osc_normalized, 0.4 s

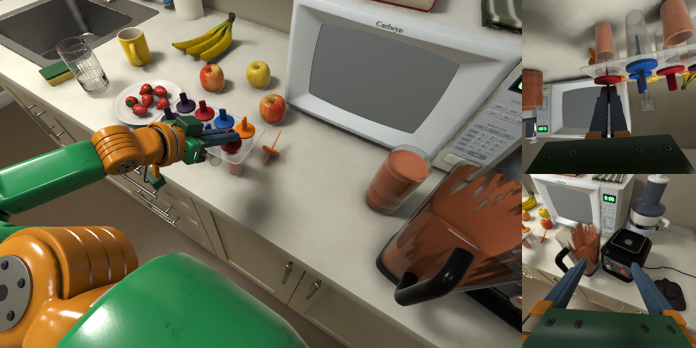R 250 -283 317, 80 27 -54, 29 -95 -4, 80. L 386 294 127, 84 -15 -53, 18 98 1, 3. Camera 110 39 523, 47 31 -82, 55 -84 0

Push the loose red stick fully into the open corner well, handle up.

[0.000, 0.000, 0.000, 0.000, 0.000, 0.000, -1.00, -0.002, -0.003, -0.074, 0.000, 0.000, 0.000, 1.00]
